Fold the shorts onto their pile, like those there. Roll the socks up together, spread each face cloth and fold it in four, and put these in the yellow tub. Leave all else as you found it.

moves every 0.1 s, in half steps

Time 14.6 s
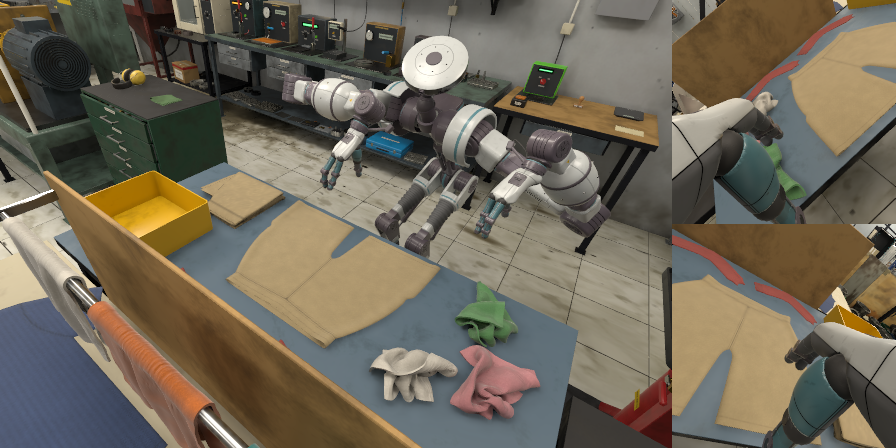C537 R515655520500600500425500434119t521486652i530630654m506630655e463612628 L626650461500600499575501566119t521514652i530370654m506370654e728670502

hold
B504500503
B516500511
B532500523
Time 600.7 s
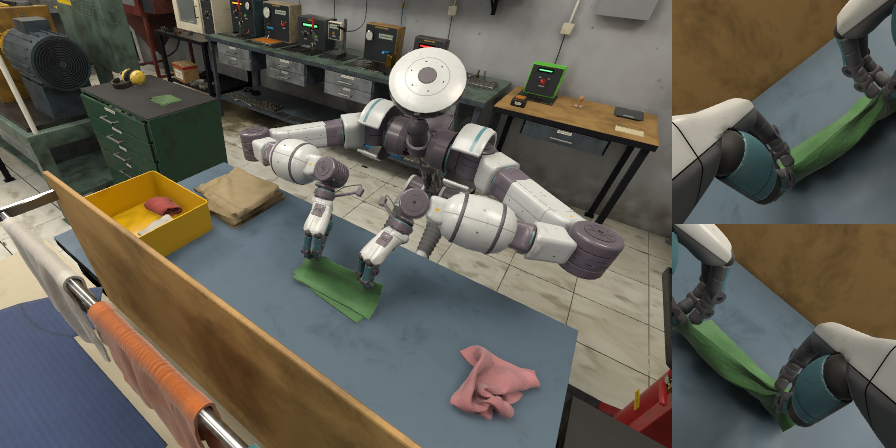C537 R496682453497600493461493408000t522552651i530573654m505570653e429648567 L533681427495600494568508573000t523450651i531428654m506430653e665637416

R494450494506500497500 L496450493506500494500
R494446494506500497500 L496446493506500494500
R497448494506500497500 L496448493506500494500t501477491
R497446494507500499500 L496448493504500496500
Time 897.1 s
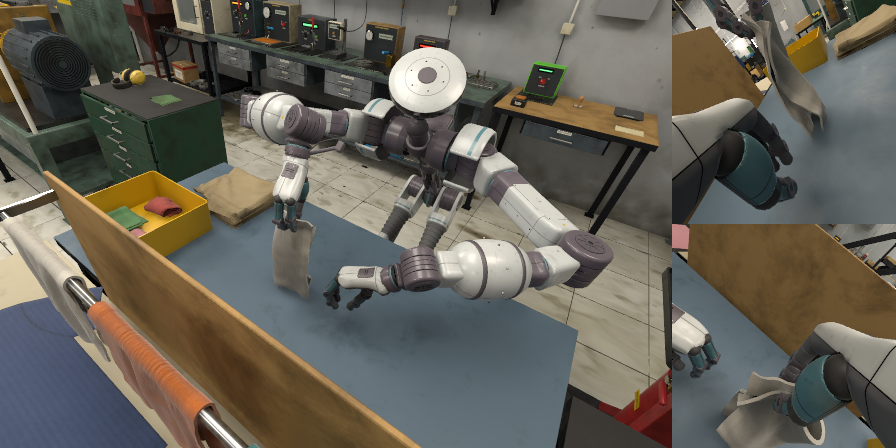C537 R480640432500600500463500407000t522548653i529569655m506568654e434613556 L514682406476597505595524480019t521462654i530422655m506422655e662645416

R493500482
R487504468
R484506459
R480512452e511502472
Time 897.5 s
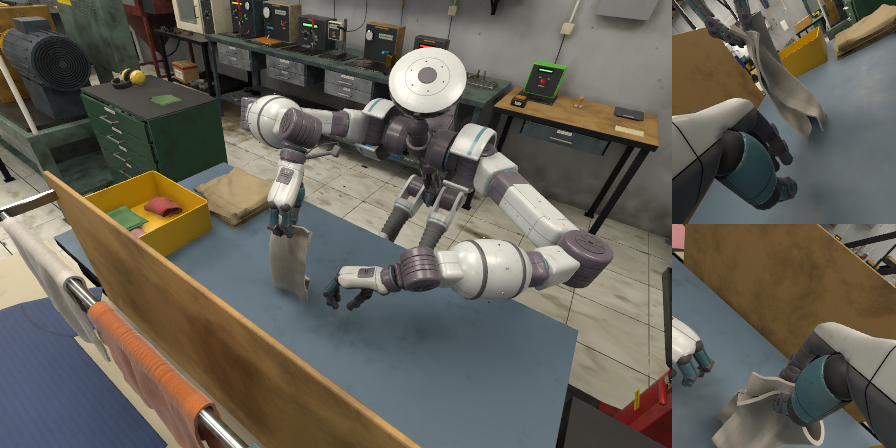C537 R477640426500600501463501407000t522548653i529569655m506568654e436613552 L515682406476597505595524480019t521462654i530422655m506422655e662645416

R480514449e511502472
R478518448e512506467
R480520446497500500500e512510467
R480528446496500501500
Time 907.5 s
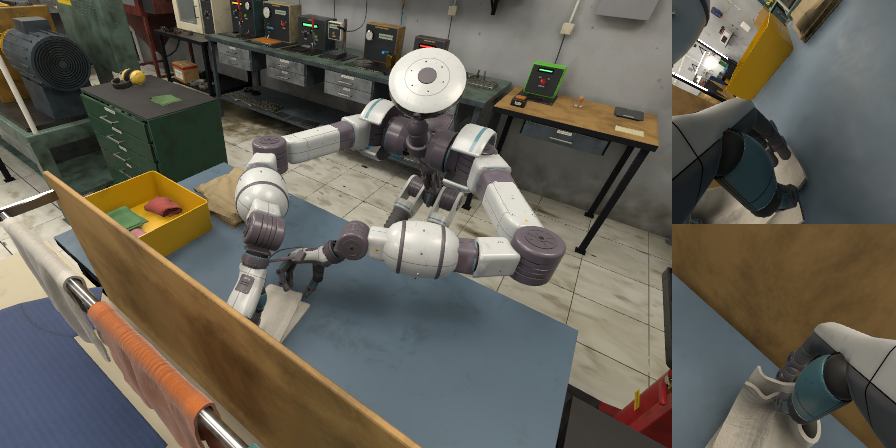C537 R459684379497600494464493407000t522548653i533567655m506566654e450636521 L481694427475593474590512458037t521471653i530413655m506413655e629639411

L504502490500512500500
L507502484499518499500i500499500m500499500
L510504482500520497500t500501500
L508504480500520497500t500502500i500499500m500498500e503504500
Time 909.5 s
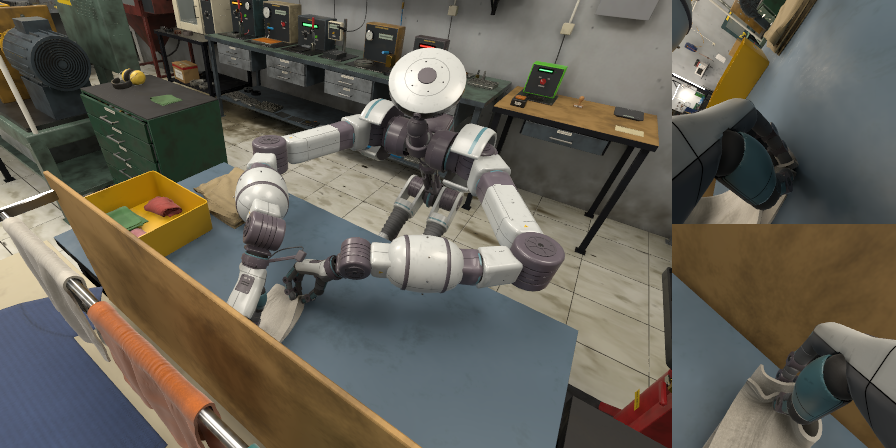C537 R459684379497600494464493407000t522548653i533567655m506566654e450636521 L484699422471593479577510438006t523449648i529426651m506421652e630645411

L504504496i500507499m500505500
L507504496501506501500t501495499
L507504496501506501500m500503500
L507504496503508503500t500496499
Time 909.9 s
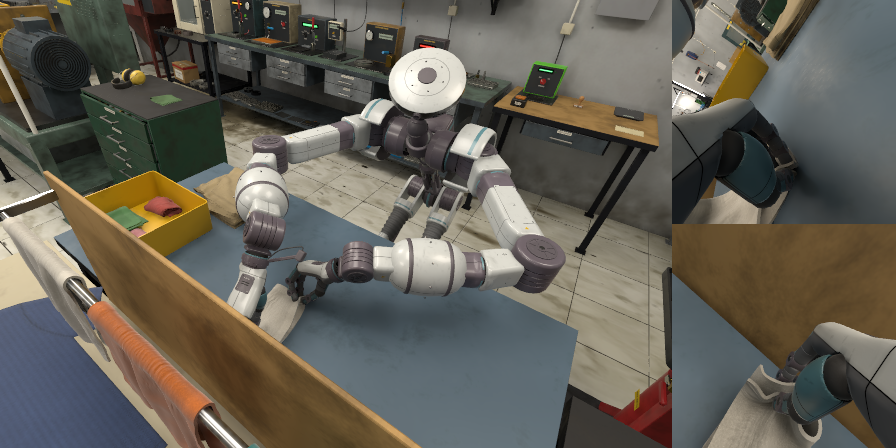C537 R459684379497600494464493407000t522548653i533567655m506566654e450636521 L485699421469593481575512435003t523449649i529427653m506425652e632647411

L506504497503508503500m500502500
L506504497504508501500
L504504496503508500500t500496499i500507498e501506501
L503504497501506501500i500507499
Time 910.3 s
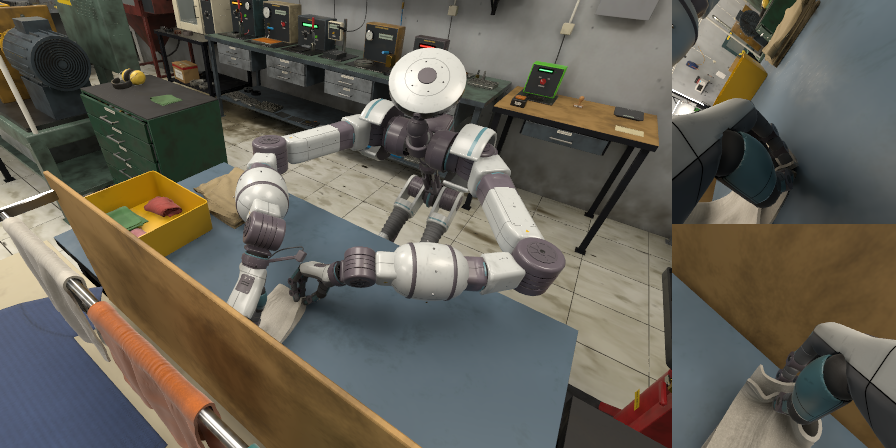C537 R459684379497600494464493407000t522548653i533567655m506566654e450636521 L486699421466593485571514431003t523449649i530427653m506426652e633649412

Lt500496500i500506499
Lt500497500
Lt500498500
Lt499500500i500504499m500501501
Lt499502501i500503500m500500501
Lt499503501i500502500
Lt500504502i500501500
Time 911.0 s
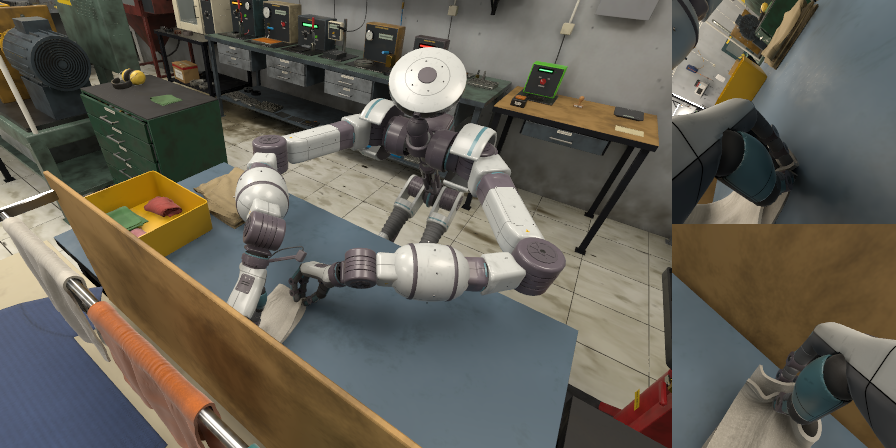C537 R459684379497600494464493407000t522548653i533567655m506566654e450636521 L487698421466593485570515430005t522452651i529428654m506427653e633649412

Lm500500501
Lt500504501
Lt500504501
hold
Li500500501
L500506500500500497500
L500506500497496494500t500505501i500499500m500499500
L500504500493490493500t500506501i500497500m500498500
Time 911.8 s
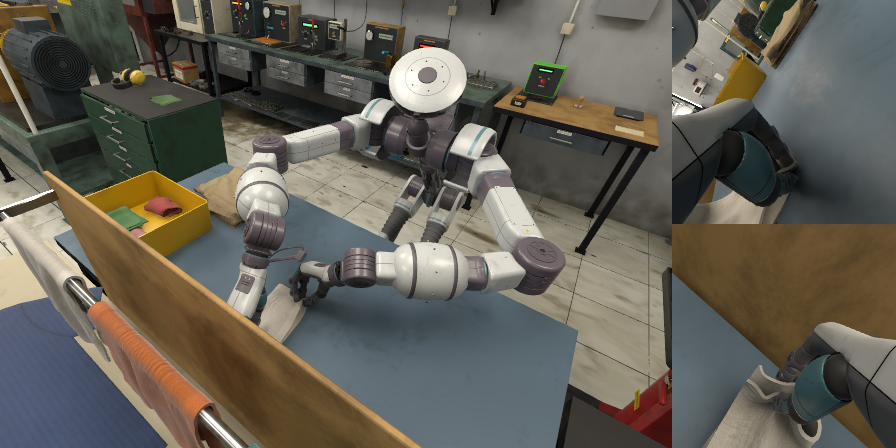C537 R459684379497600494464493407000t522548653i533567655m506566654e450636521 L487698421467593485571513431007t521454652i529427655m506426654e632648412

L500502500490486490500t501507501i500495500m500496500
L501500499490486487500t501505501i500496500m500498500
L503496500493488490500t501506501i501496500m500497500
L506492497494492494500i501497500e499472499
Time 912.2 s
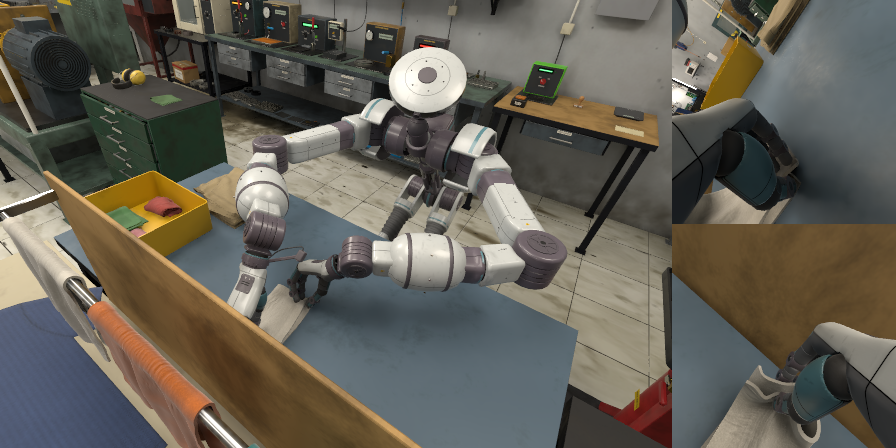C537 R459684379497600494464493407000t522548653i533567655m506566654e450636521 L487698420475594476577504437018t521461653i530423654m506423654e631642411

L510488496i501497500
L511482497t500499500
L514482497t500499500i500501500
L511482494
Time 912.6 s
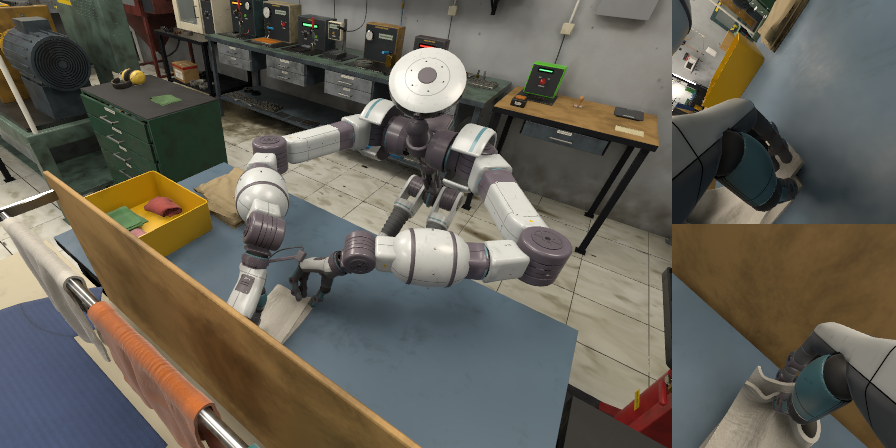C537 R459684379497600494464493407000t522548653i533567655m506566654e450636521 L490695420476594475578503438021t521463653i530420654m506422654e633639411

L510486493503498500500
L510488493t500499500m500501500
L511490491506494500500t500497499
L510490490507492501500t499500500m500500501
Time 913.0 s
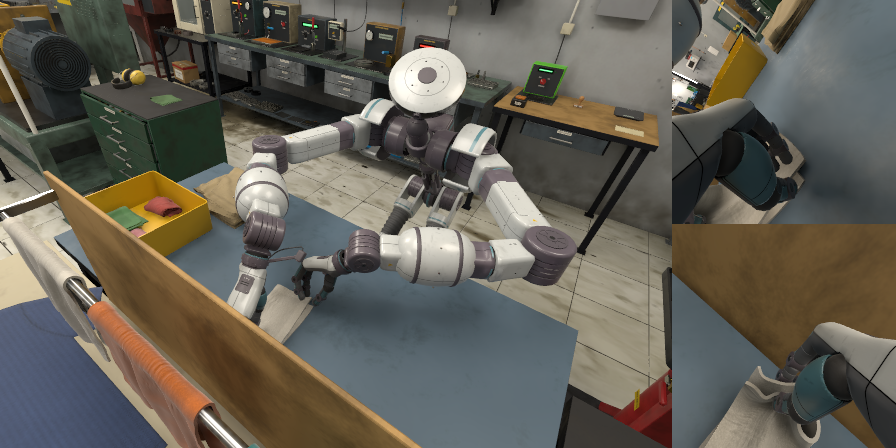C537 R459684379497600494464493407000t522548653i533567655m506566654e450636521 L492692418477594476579504439019t522461653i530422654m506422654e635639411

L508492491511490503500t499500500i499501500
L508492491514488503500t500500501m500501500
L508492491517484503500t501500500m500500499
L510492490518482504500m500501499e518500501
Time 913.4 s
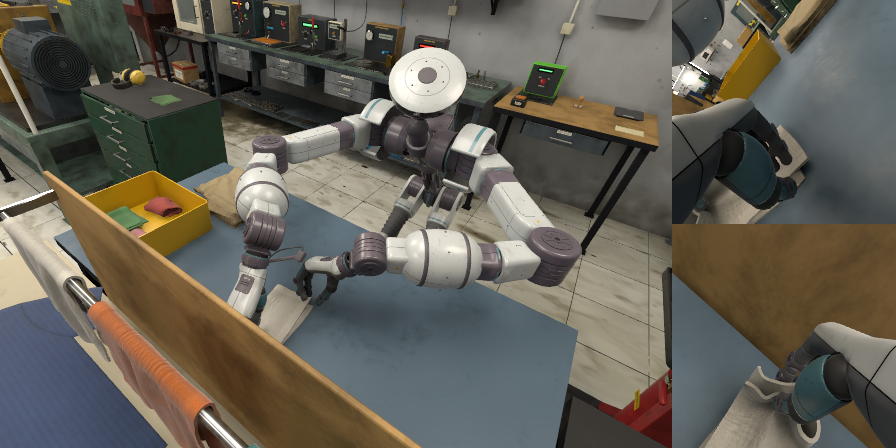C537 R459684379497600494464493407000t522548653i533567655m506566654e450636521 L493691417477596482583510446019t521461653i529423654m506422655e638640411

L511494491521480504500
L510494490521478504500t500499500i500501500
L510496490523478505500t500497499
L510498490524476507500t499500500i500499500
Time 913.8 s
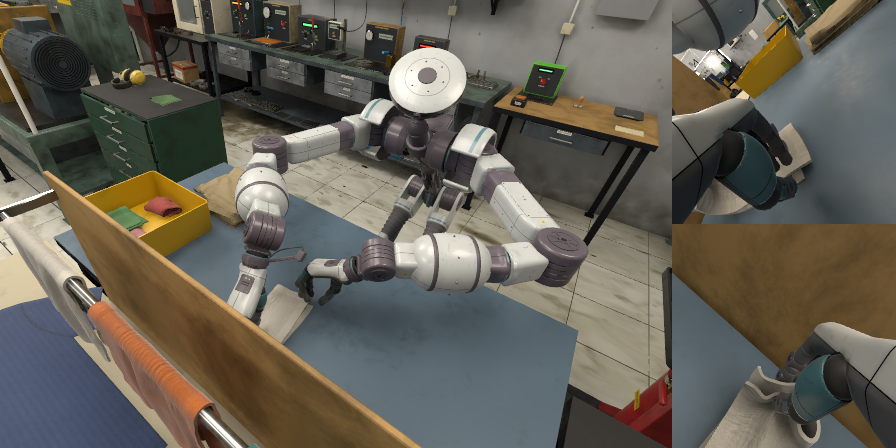C537 R459684379497600494464493407000t522548653i533567655m506566654e450636521 L495689415476597494590520462017t522460653i529423654m506423654e643641412

L510500490523478505500t500499500i501500500
L507498493520480503500t500497500i500502500m500501500
L506500494514486503500t501492498i500505499m500502499
L503500497511490503500t500502500i500500501m500500501
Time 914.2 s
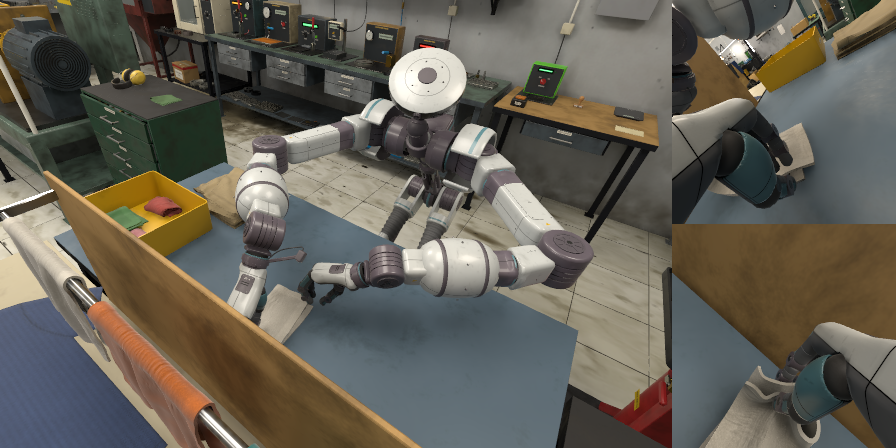C537 R459684379497600494464493407000t522548653i533567655m506566654e450636521 L497689414474596504594527478012t522456652i530425654m506424654e647643412

Li500498501m500500501
L500500500t499505501
hold
hold
L493502501500500503500i500501500
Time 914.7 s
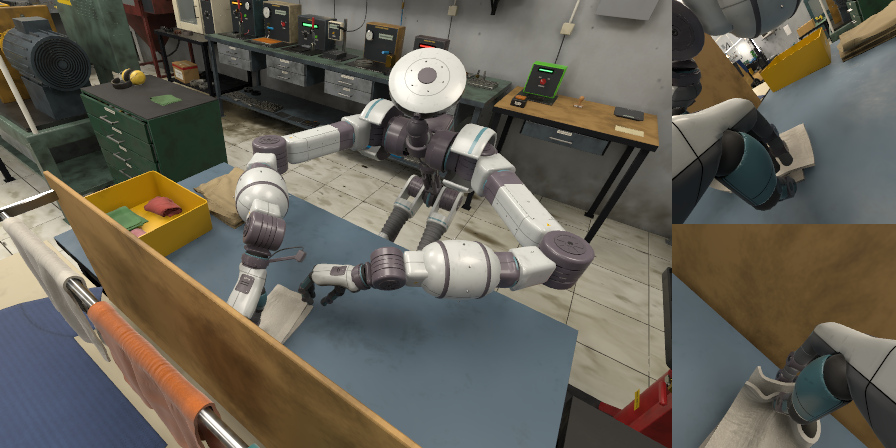C537 R459684379497600494464493407000t522548653i533567655m506566654e450636521 L497689414473596506594528481017t521460653i530423655m506424655e648643413

L486506503500500506500t500499501m500501500e497504500
L477510506501500510500e494510500
L472512506502500513500t500499500
L472516506502500513500
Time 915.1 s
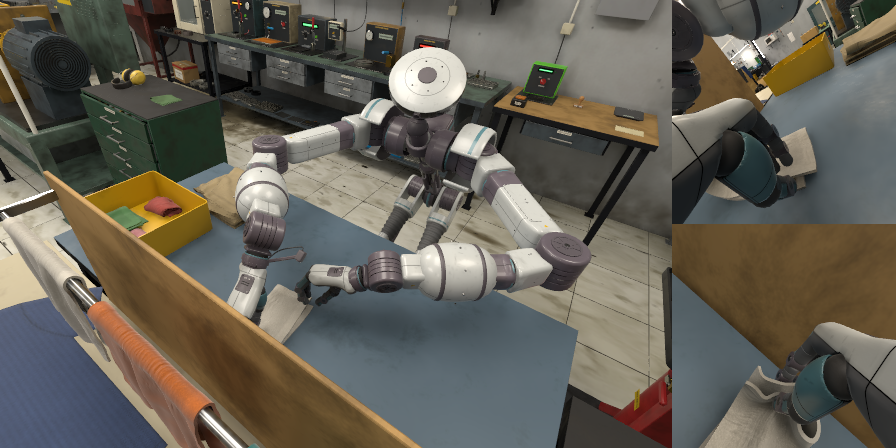C537 R459684379497600494464493407000t522548653i533567655m506566654e450636521 L493690415467594507592534481015t521460654i530424655m506425655e647645412

L475518506503500511500t500499500i500501500
L482516504501500510500
L489518503501500510500
L494518503500500508500
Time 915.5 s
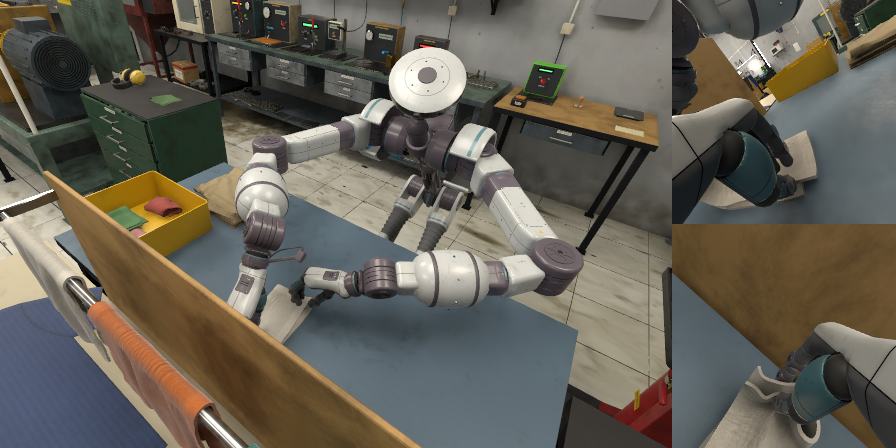C537 R459684379497600494464493407000t522548653i533567655m506566654e450636521 L488694416461592508590540482014t521459654i530425655m506425655e645650413

L497520503501500507500
L499516501
L500514500501500504500
L500512500
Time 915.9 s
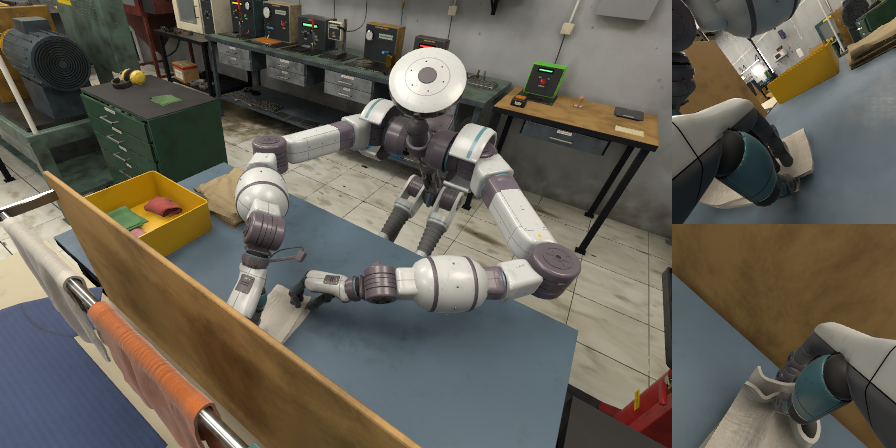C537 R459684379497600494464493407000t522548653i533567655m506566654e450636521 L488696416457590509588544482012t522457653i530425655m506425655e646654413

L500512500
L500510503t500503500
L500510506t500505501
L503508511t500506501
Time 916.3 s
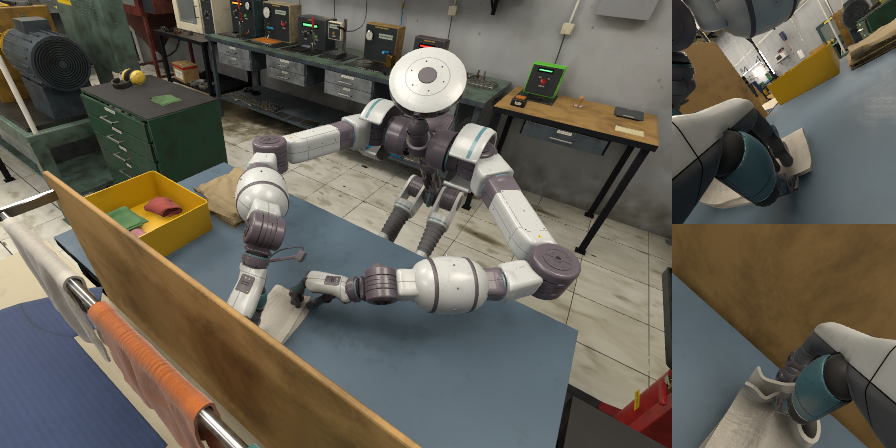C537 R459684379497600494464493407000t522548653i533567655m506566654e450636521 L488697417457590509588544482010t521455652i530425655m506425655e646655414

L506508514
L507508515t500507502e508492500
L507508515t500508502
L506508517t501509502
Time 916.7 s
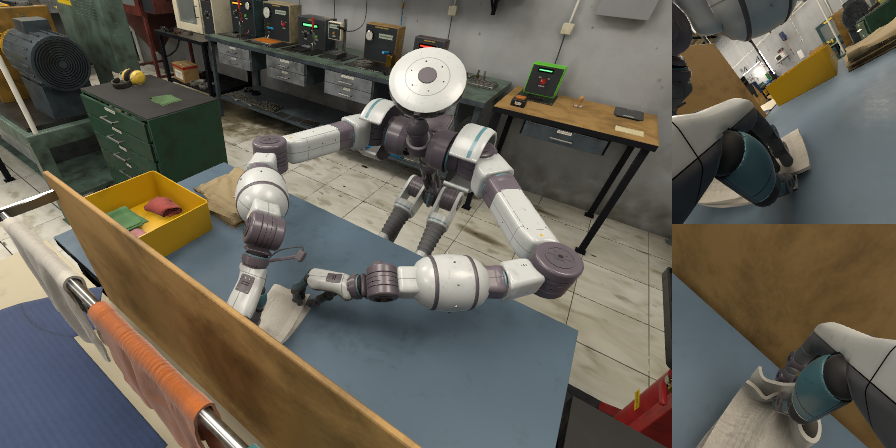C537 R459684379497600494464493407000t522548653i533567655m506566654e450636521 L489697419457590509588544482010t520455652i530425655m506425655e648653414

L504508518t501509502
L506508517t502509502
L507510518t502509502
L506510517t502510502
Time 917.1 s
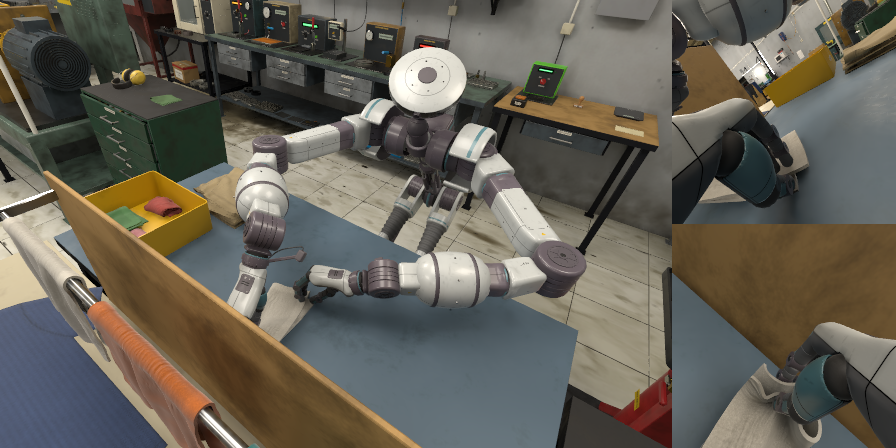C537 R459684379497600494464493407000t522548653i533567655m506566654e450636521 L490697422457590509588544482012t520457653i530425655m506425655e649653414

L506510514
L504510510t503510502
L503510508
L500510506500500494500t503510502
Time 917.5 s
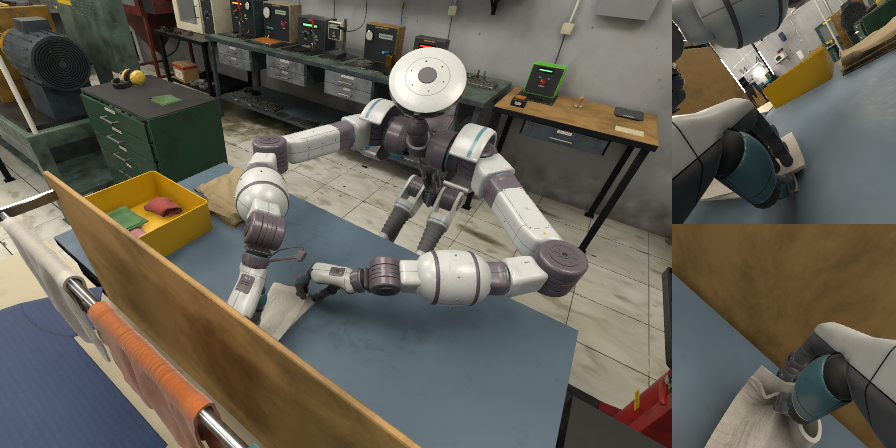C537 R459684379497600494464493407000t522548653i533567655m506566654e450636521 L491697424457590509588544482013t520458653i530425655m506425655e650652414

L499510504499500490500
L496510501497500483500e476468493
L496512501497500477500t503510503e469462492
L494510503497500475500e460460492
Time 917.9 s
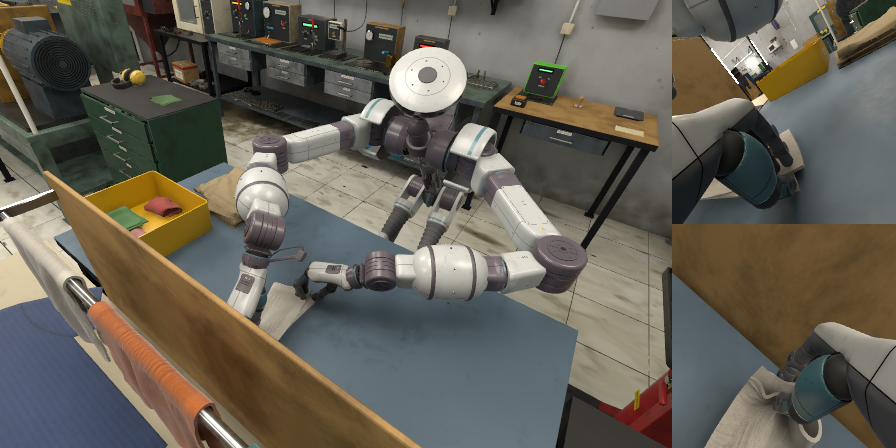C537 R459684379497600494464493407000t522548653i533567655m506566654e450636521 L491697425465594507592535481013t521459653i530425655m506425655e645646412

L494512503496500473500
L496512501494500475500
L496512501496500479500
L499512501497500483500
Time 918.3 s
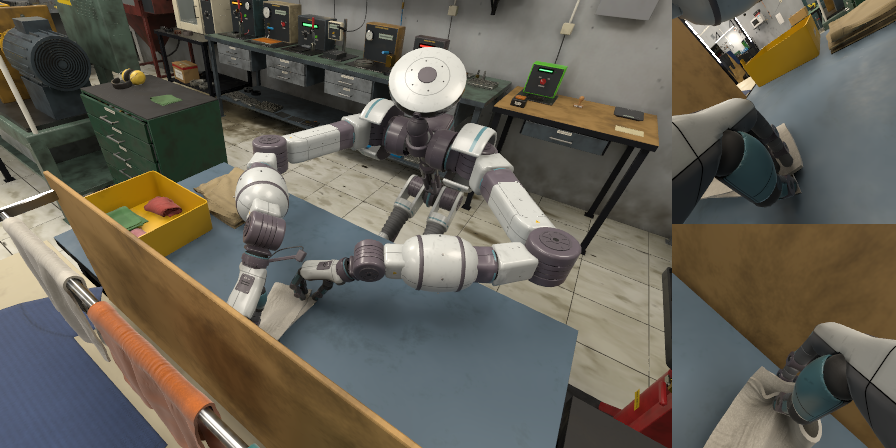C537 R459684379497600494464493407000t522548653i533567655m506566654e450636521 L490697425480598504596520480015t522460654i530425655m506425655e638640411

R500500500 L500512500498500487500
R503494503 Lt502508501
R504488507501500499500
R510480513 Lt501507501
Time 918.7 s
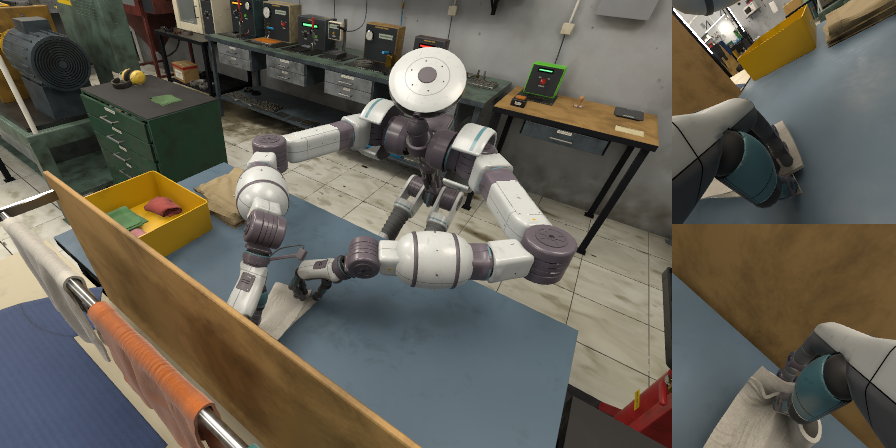C537 R459683380498600494464494407000t522548653i533567655m506566654e450635522 L490698425486599503597515480015t522460654i530425655m506425655e635638411

R511476517503500500500
R513472521504500499500 Lt500506501
R516472524506500497500 Lm500501500
R516478524506500497500
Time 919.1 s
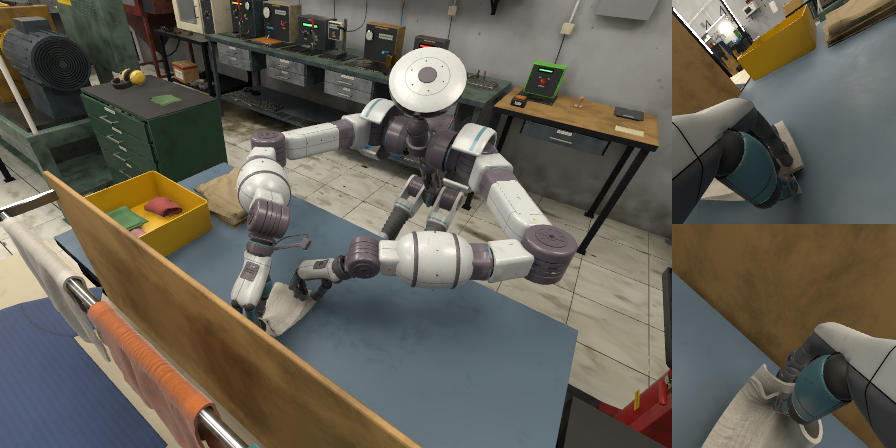C537 R462677384498600496464496407000t522548653i533567655m506566654e448633524 L490698425486599503597515480015t522461653i530425655m506425655e635638411

R517484522507500499500e494480511 Lt500505501
R516490524507500499500
R516492524507500499500 Lm500499500
R514500525507500496500 Lt499504501
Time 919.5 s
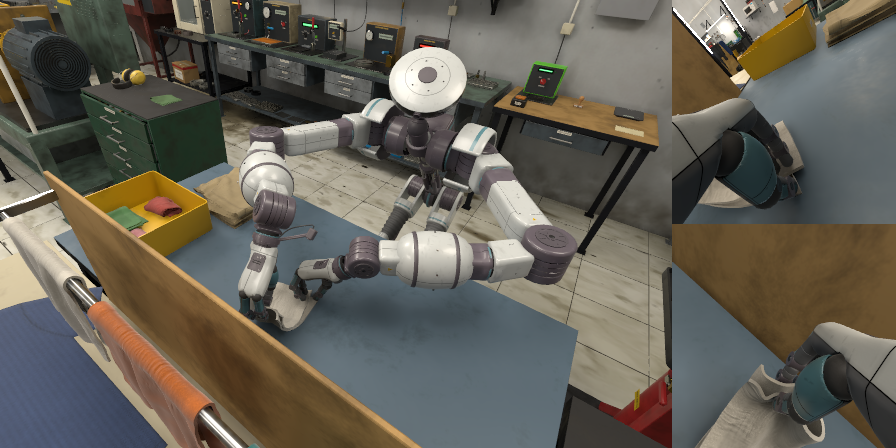C537 R465675389499600500463500407000t522548653i533567655m506566654e447630526 L490698425486599503597515480015t522461653i530425655m506426655e635638411

R516502524507500496500
R514504525510500496500 Lt499503501
R514504525510500496500 Lm499499500
R514506525510500496500
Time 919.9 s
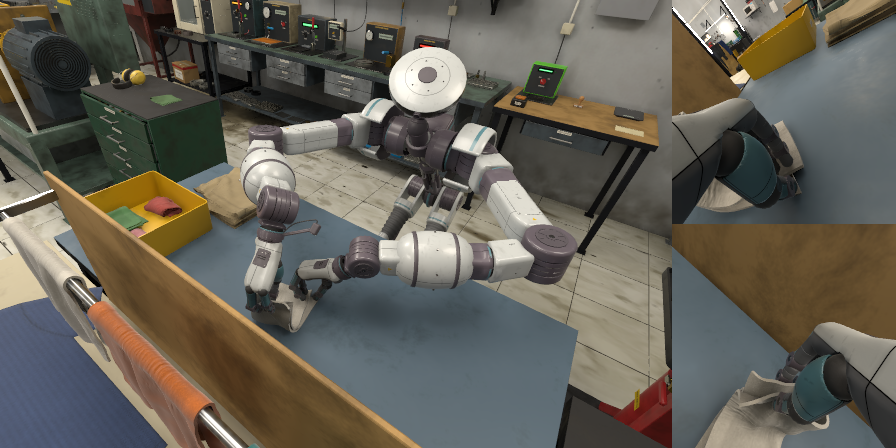C537 R469675395502600505464506407000t522548653i532567655m506566654e446630528 L490698425486599503597514480015t522460654i530425655m506425654e635638411

R513508527510500496500
R512510525510500496500e497492503 Lt499503500
R509510520508500497500
R507508513507500499500 Lt499502500m501500500
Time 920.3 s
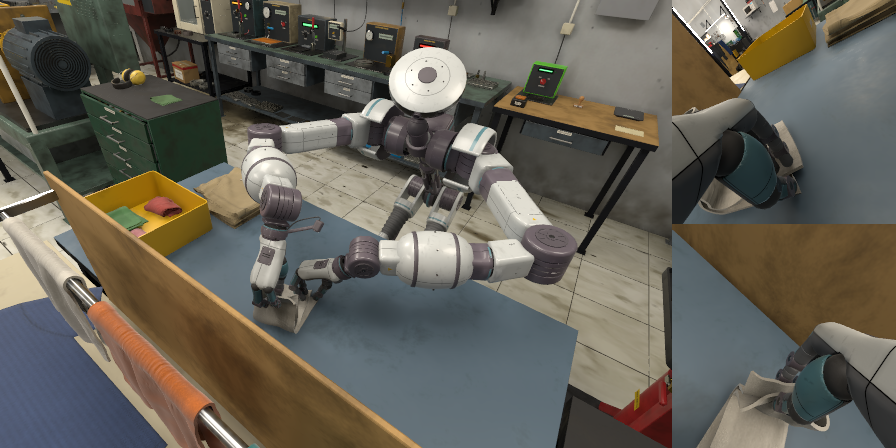C537 R471676400504599510464511408000t522548653i532567655m506566654e445629530 L490698425486599503597514480015t522460653i530425655m505425654e635638411

R506506508
R503504506504500499500
hold
Lt499501501
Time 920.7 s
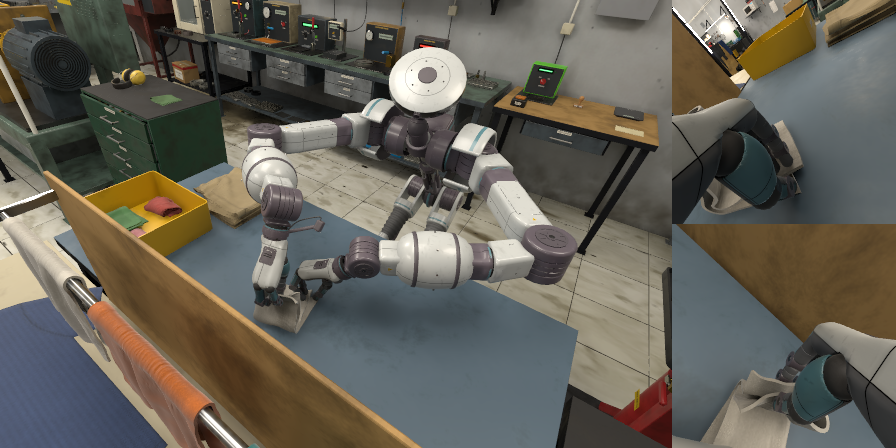C537 R472677402505599514464514408000t522548653i532567655m506566654e445629530 L490698425486599503597514480015t522460653i530425655m506425654e635638411

hold
hold
Lm500500501
hold
R499502496 Lt498501500
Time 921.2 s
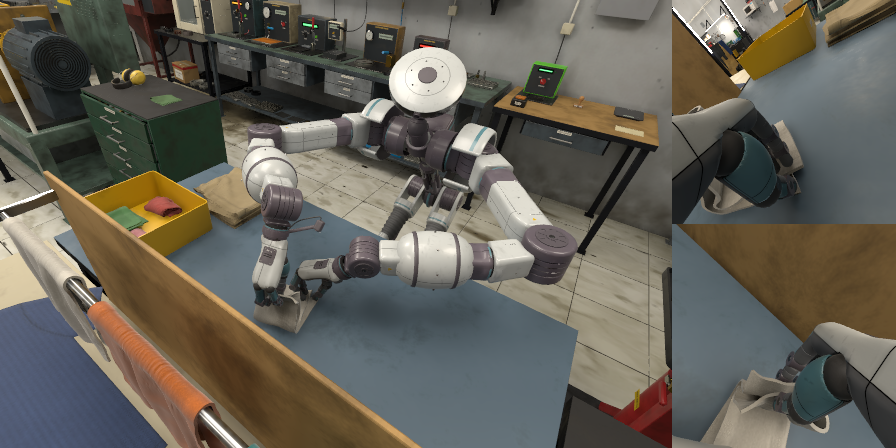C537 R472677402505599514464514408000t522548653i532567655m506566654e445629530 L490698425486599503597514480014t522459654i530425655m506425655e635638411

hold
hold
hold
R497502500
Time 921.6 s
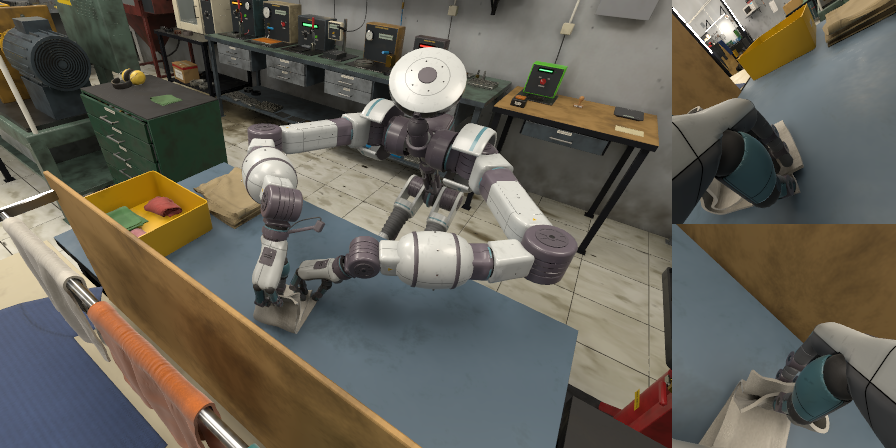C537 R472677401505599514464514408000t522548653i532567655m506566654e445629529 L490698425486599503597514480013t521459653i530425655m506425655e635638411

Lm499500500
R500504503499498501500 Lt500501500
R504506510497496500500 Lm500500499
R507510515497496500500
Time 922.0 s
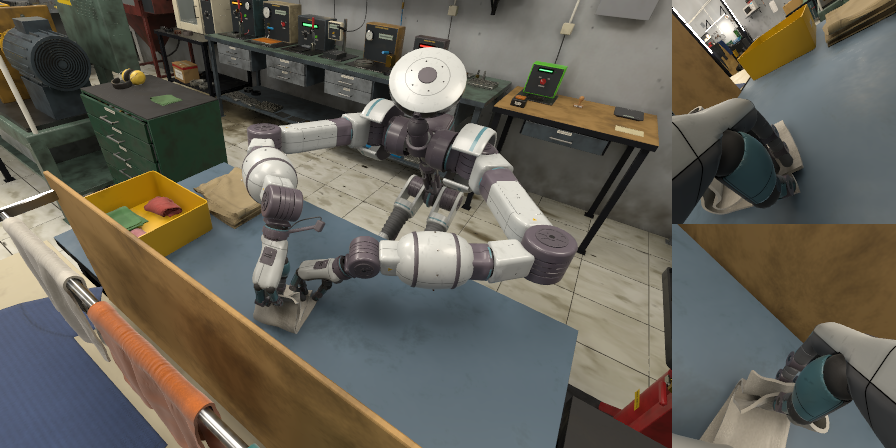C537 R472678402504599513465513407000t522548653i532567655m506566654e444630531 L490698425486599503597514480013t521458653i530425655m505425655e635638411

R507512518496496501500 Lt500502501
R506512517496496501500 L501506499
R503508514496496501500 L507502496501500501500
R503506508497496500500 L515494493503500506500
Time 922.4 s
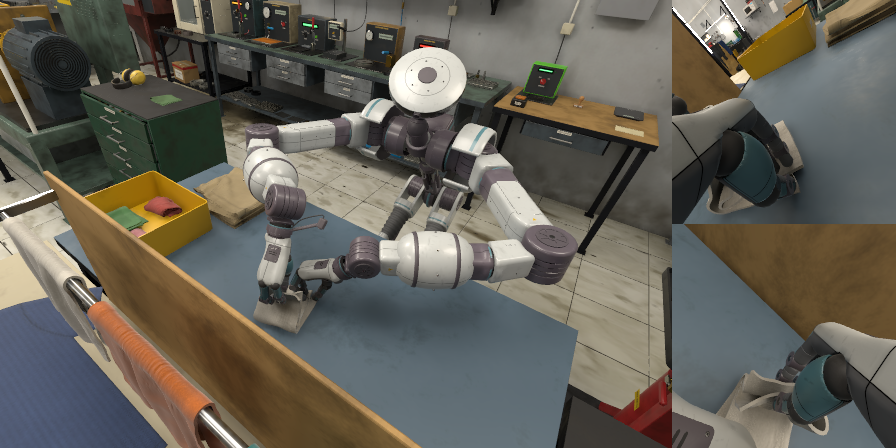C537 R473679405503599510467510406000t522548653i532567655m506566654e442631535 L491698425486599503597515480013t521458653i530425655m506425654e636638411

R503504506497498500500 L524484487503500508500t500503500
R504504507497498500500 L530478481501500510500i500499500m500499501e544500504
R504502510496498501500 L531476480500500508500t501500500m500500501
R504506516493498501500 L532478479501500507500t501500500m500499501
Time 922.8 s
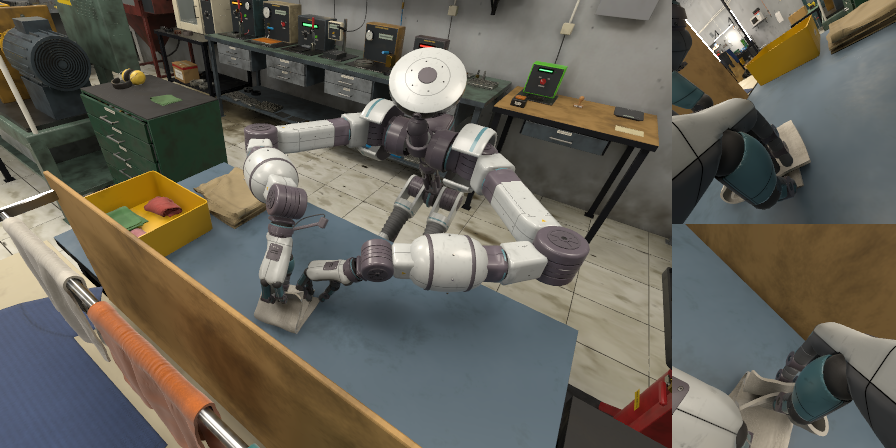C537 R474680407502600507469508405000t522548653i533567655m506566654e440632537 L496694421480598504596521480016t521461654i530425655m506425655e644639412

R506512520492498503500 L534482474t500499500m500499500
R509516525487496504500e481510537 L537486469503500503500t500501500i500499500
R512518528484496504500e478512545 L538488464t500499500i500500499
R513520532484496504500 L539490463500500503500t500501500i500498500m500498500
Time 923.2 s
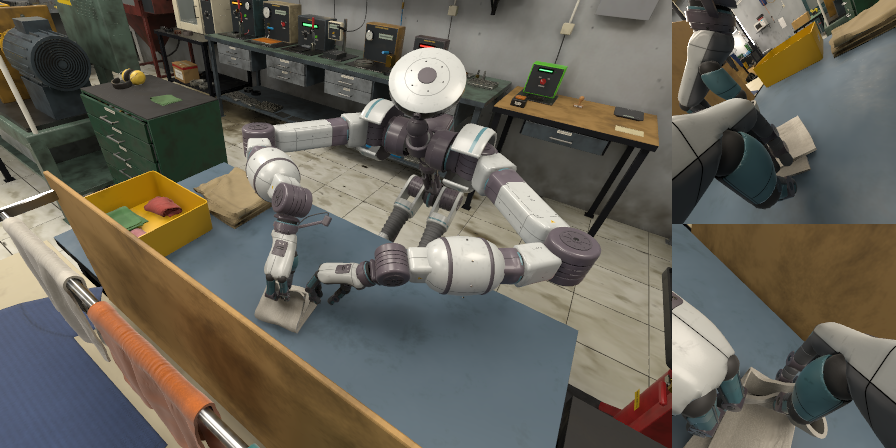C537 R475683411499600499471498404000t522548653i533567655m506566654e437634544 L503691416477597505595523480016t521461654i530424655m506424655e652640413

R512522534484496504500 L535488464t500500499i500499500m500500499
R512522534483494506500 L531492469t500502500i500498500m500498500e526500505
R510522532482496504500 L525492469t500501500i500499500m500499500e518496504
R513524532484496504500 L520496472t500502500i500498500m500498500e518498504
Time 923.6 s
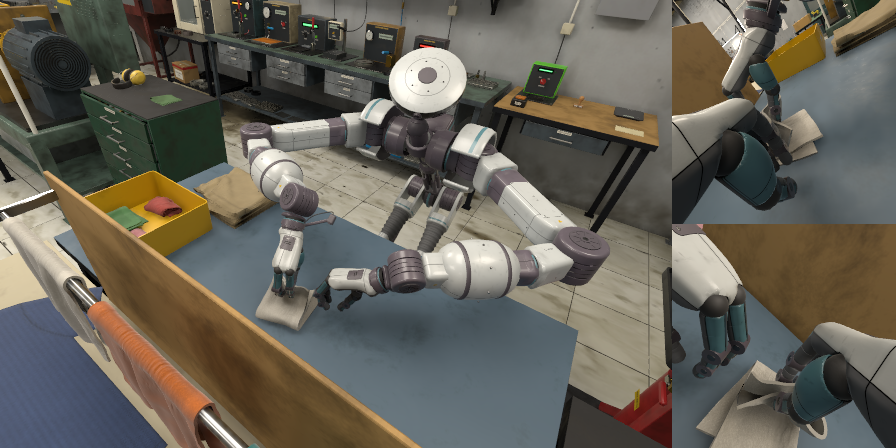C537 R478686416496599488474487404000t522549653i533567655m506566654e433639554 L509689410476597505595524480019t521461653i530423655m506422654e658641414

R512522531486496503500 L517496472t500501500i500499500m500499500e511502503
R512524531484494504500 L513498473t500502500i500498500m500498500e504502501
R510526532483496503500 L510498473i500499500m500499500e504502501
R509526531484496504500 L505496474t500502500i500498500m500499500e500502500
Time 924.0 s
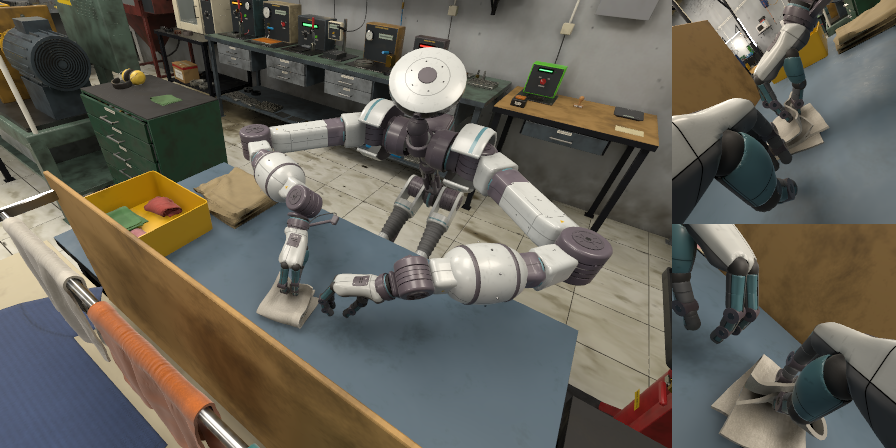C537 R480691423494597475477475406000t522549653i533567655m506566654e430645563 L512688403476597505595524480023t521463653i530420655m506420654e659641415

R507522527486496503500 L503498477i500499500m500499500e500504500
R506516520490496501500 L501500484e500502500
R504510513493498501500 L500502489e500500500
R504506507
